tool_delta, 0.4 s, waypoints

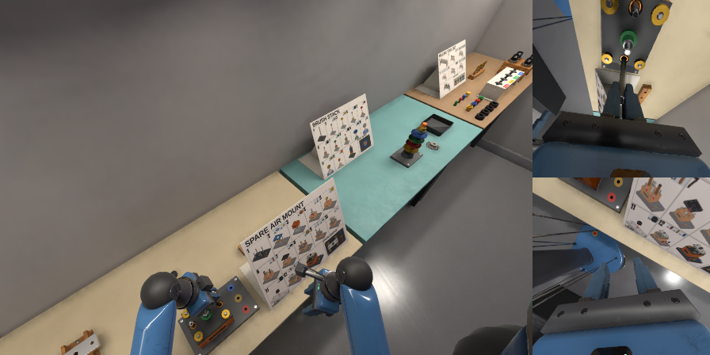R 121 752 208, -31 95 2, 20 5 98, 44. L -151 747 225, 30 92 24, -63 0 78, 11. Base. Camera 1765, 0 74 67, 100 0 0

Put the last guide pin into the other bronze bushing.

R500500500498499500500 L503499509501500500489 B500500500
